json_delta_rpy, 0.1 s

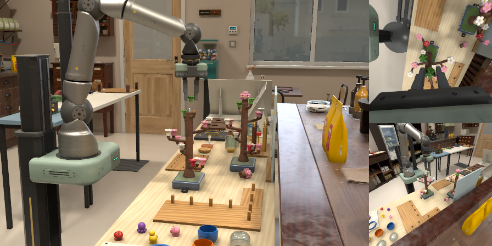R 454 68 319, 1 0 -100, 94 34 1, 26. Camera 740 -1422 526, -20 96 -19, 98 20 0

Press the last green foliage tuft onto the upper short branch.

{"arm": {"position": {"x": 6.8, "y": -18.5, "z": 7.6}, "rotation": {"roll": 0.1, "pitch": 0.5, "yaw": -0.3}, "grip": 0.00}}
